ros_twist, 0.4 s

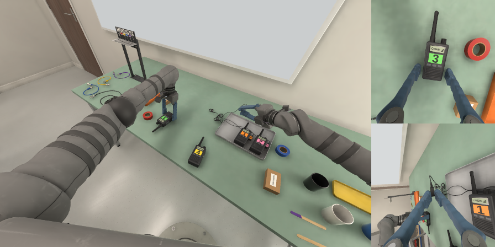R 659 -222 137, 75 45 -49, -26 -49 -83, 8. L 693 176 31, -9 6 -99, 57 82 0, 68. Camera 98 9 625, 67 8 -74, 11 -99 0

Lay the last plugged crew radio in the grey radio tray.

right_twist: {linear: {x: 0.000, y: 0.000, z: 0.000}, angular: {x: 0.00, y: 0.00, z: 0.00}}
right_gripper: {position: 0.000}
left_twist: {linear: {x: 0.001, y: 0.000, z: -0.004}, angular: {x: 0.00, y: 0.01, z: 0.00}}
left_gripper: {position: 0.028}
